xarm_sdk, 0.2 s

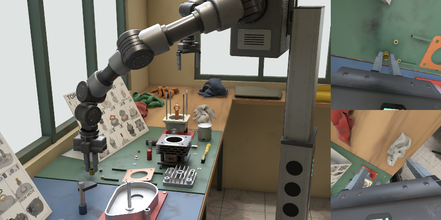R 490 -311 1088, 0 0 -100, -50 -86 0, 110. L 545 494 838, 0 0 -100, -98 -21 -1, 18. Base. Camera -261 1545 1435, 41 -87 -28, -90 -43 -1
right.set_servo_cartesian([490.0, -310.6, 1088.3, 179.8, -0.1, -30.1])
right.set_gripper_position(850)
left.set_servo_cartesian([544.6, 493.9, 838.3, -179.7, 0.0, -78.0])
left.set_gripper_position(141)
base.move(0.0, 0.0, 0.0)

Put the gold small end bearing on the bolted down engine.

right.set_servo_cartesian([489.6, -310.7, 1088.4, 179.8, -0.1, -30.1])
left.set_servo_cartesian([534.4, 461.2, 854.1, -179.9, -7.2, -78.1])
left.set_gripper_position(120)
